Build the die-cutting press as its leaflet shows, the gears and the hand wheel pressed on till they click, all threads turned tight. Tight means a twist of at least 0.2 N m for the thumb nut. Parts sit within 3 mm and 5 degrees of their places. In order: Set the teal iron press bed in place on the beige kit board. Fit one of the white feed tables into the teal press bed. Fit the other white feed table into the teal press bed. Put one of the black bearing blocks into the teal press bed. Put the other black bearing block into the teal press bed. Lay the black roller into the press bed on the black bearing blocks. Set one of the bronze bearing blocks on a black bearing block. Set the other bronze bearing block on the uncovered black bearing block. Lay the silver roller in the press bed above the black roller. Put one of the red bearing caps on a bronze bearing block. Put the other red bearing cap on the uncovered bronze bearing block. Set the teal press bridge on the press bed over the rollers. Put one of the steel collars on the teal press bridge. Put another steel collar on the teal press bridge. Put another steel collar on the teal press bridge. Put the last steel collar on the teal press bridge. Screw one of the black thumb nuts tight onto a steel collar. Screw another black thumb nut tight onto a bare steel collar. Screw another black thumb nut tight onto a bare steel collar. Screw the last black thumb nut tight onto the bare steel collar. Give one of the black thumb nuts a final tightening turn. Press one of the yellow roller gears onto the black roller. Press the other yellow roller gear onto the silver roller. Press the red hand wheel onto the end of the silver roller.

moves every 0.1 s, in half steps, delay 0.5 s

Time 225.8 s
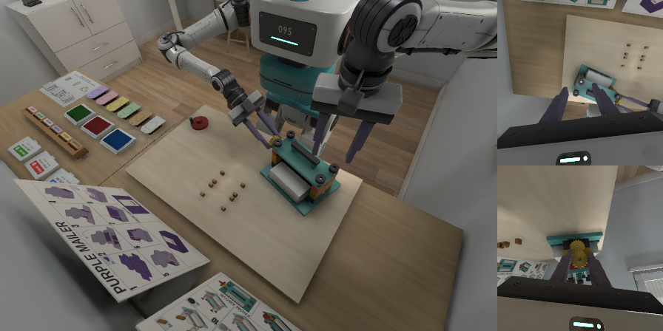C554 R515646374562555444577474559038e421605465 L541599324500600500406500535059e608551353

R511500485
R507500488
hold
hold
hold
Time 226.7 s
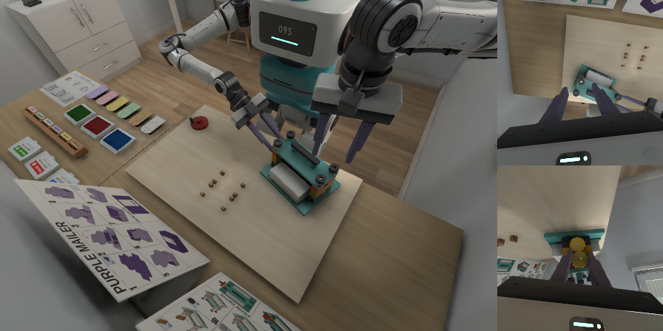C554 R518646371562555444576474559038e423606461 L541599324500600500406500535059e608551353

R518500476
R521500471
R521500471 L506504494
R520500472
R512500482
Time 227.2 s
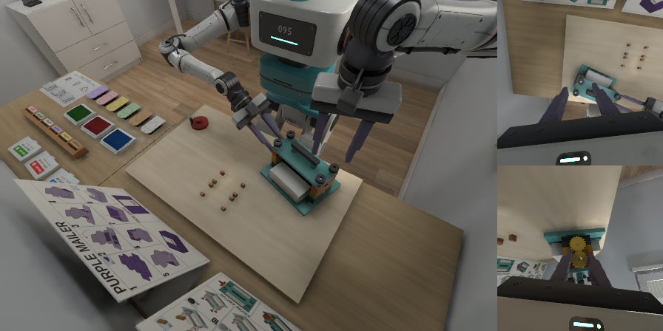C554 R519646370562556445577474559038e424606459 L541599324500600500406500535059e608551353

R504500493
R500500500
R495500504e494496510 L498500499
R495500504
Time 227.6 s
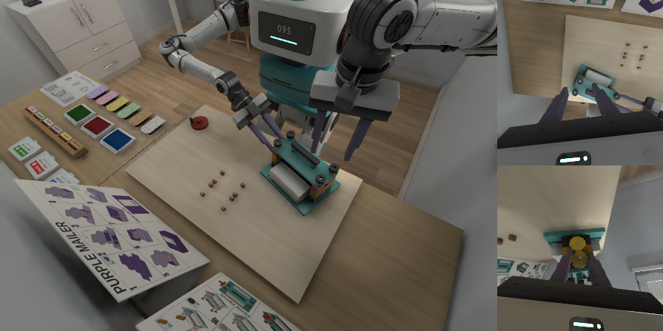C554 R519646370561557445577474559038e424606458 L541599325500600500406500535059e608551353

hold
R494500506 L496500503
hold
R496500503 L500500500
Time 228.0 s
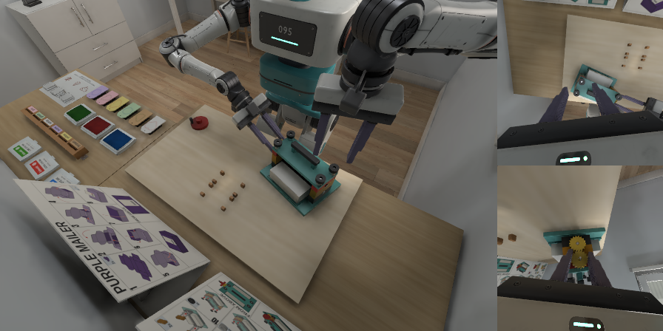C554 R519646370561556444577474559038e424607459 L542599323500600500406500535059e608551353

hold
L500500500
hold
hold
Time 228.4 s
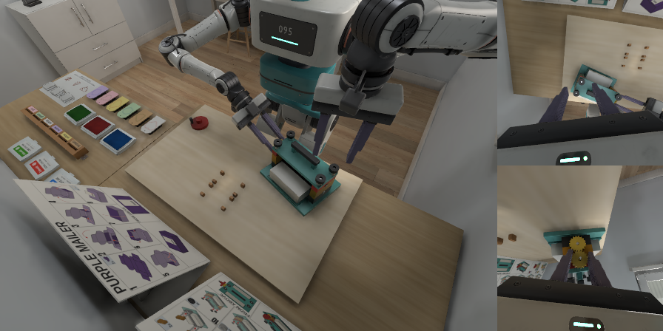C554 R519646370561556444577474559038e423606460 L541599324500600500406500535059e608551353

R497500501
R501500498500500500513
R502500497
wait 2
R498498503
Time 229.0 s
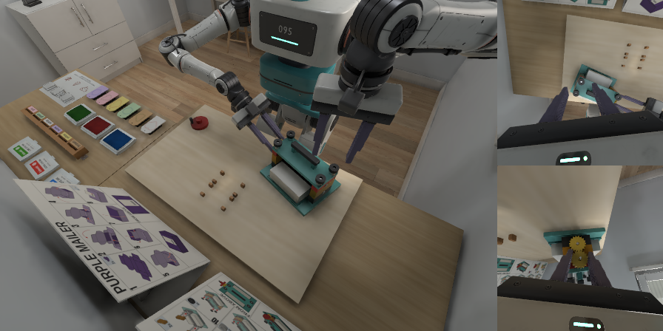C554 R519646370562556444577474559038e424606460 L541599324500600500406500535059e608551353

R485500519
R466502536504500500540
R437504552524502506540
R413506561545504514524
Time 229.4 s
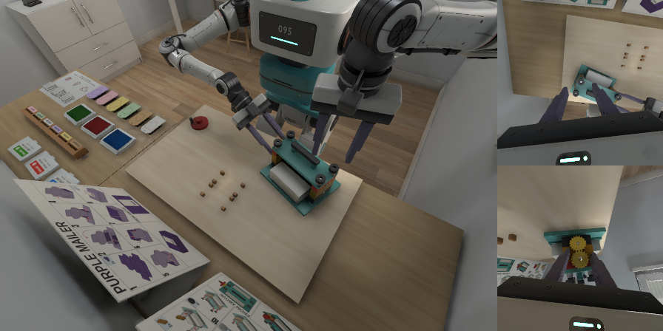C554 R519646369561556444577474559051e424606459 L541599324500600500406500535059e608551353

R402504569556506518500
R396504575560506520500e485432519
R393502576559508522500
R392500575559510526500
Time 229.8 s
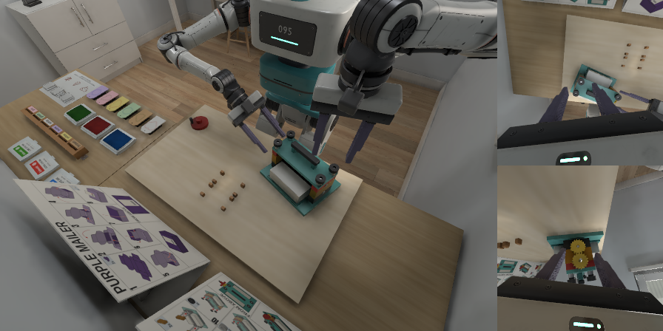C554 R514646375561558446577473557082e421605464 L541599324500600500406500535059e608551353

R389500575557512530500
R389500575556514531500
R387496574554514535500
R387494574552514538500
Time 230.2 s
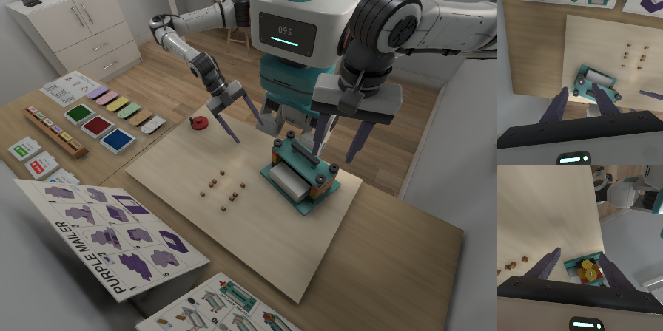C554 R492647390550582472584463540096e417592471 L541600324500600500406500535059e608551353

R392494570547514538500e509466480
R399494565543512538500e508468486
R422494550533508532500
R447496532522506522500e507484488
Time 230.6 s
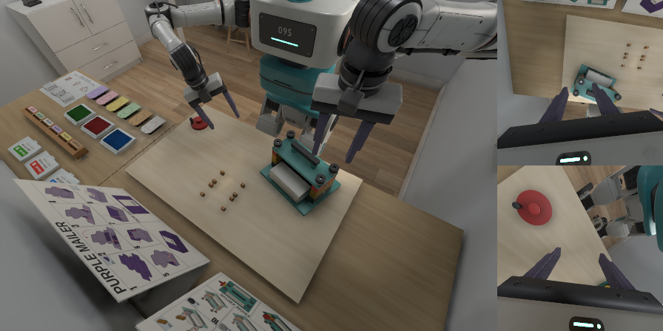C554 R468647407530595506594470517096e417582472 L541599324500600500406500535059e607552353

R472496517511504513500e505488491
Re503494495
R499500502
hold
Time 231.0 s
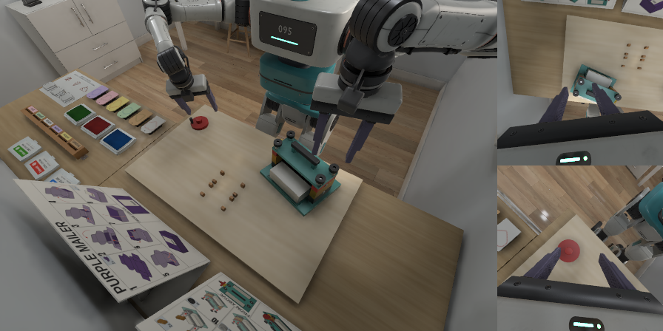C554 R446645422507593536600493501096e418575469 L541599324500600500406500535059e608551353

hold
R497516501501490498500
R496536503501482498500
R496560503500484500500
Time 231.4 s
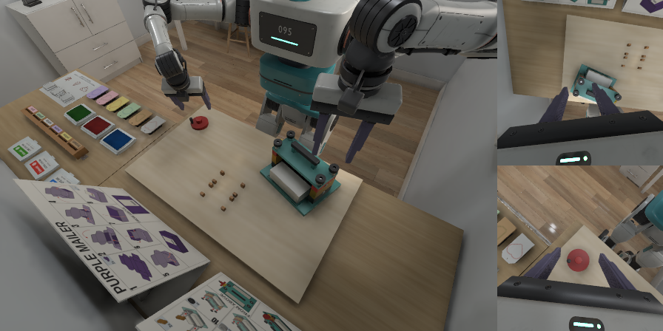C554 R441645425501591542600500498096e419573468 L541599324500600500406500535059e608551353

R497574501500488500500
R499566502500492500500
R500548500
R500526500
hold
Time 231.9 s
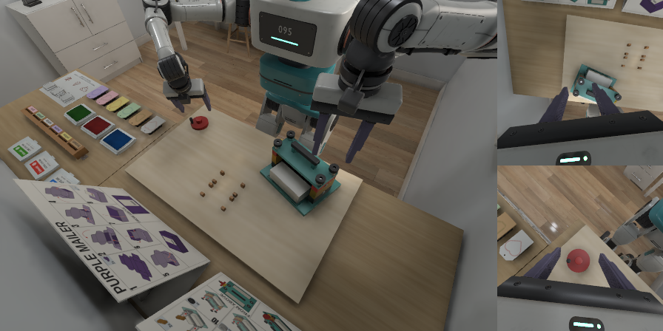C554 R440648425498590543600500505096e419575467 L541599324500600500406500535059e608551353

hold
R500504500500500500460
R500504500500500500460
R500504500498500499460
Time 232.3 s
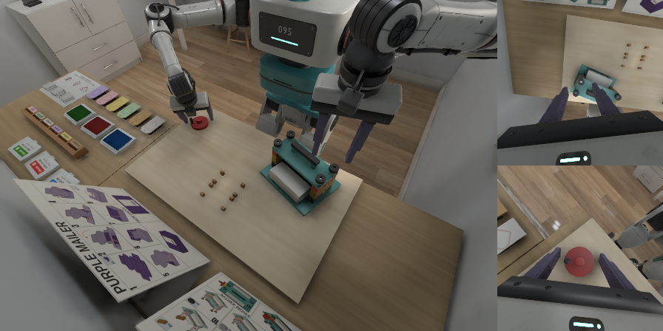C554 R440662425496590542599500511096e419581465 L541599324500600500406500535059e608551353

R500504500498500499460
R499504502500500500460
R499504502500500500490
R499504502500500500490
R499504502500500500490
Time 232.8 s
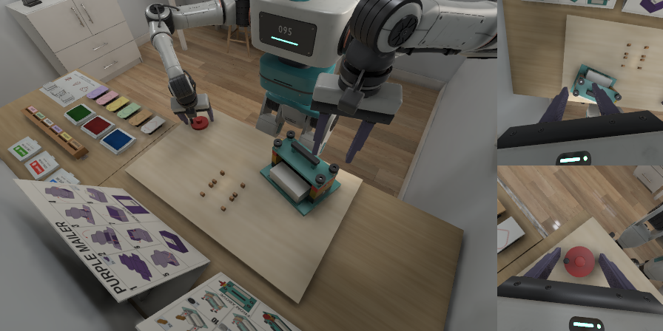C554 R440663425495590542599500511088e419581465 L541599324500600500406500535059e608551353

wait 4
R503482499
R509460496499500497500
R534454480487498486500e498476512
R564462463473496474500
R582478452462494465500
